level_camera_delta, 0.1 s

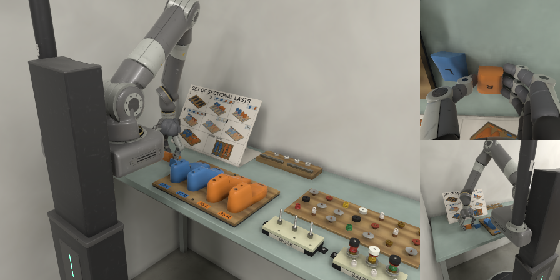R -174 686 1490, 0 100 1, -75 0 66, 51, tips 0 -37 175, 30 36 178, 0 38 178, -30 37 178. Base. Camera 709, 0 38 92, 100 -1 0

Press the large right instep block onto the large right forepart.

R500500500499500500485t500538485i500478495m500475494r500476494 B500500500
